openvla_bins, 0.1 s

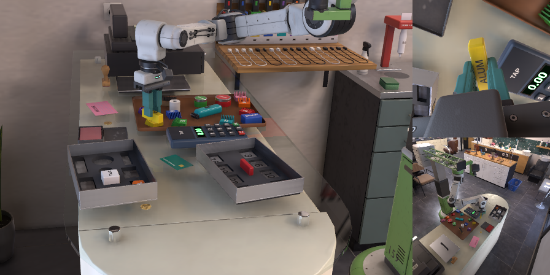R -156 -77 1644, -3 92 39, 71 -26 66, 19. Base. Camera 1660, 3 -92 -38

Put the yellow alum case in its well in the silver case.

121 136 108 128 143 133 43 128 128 128
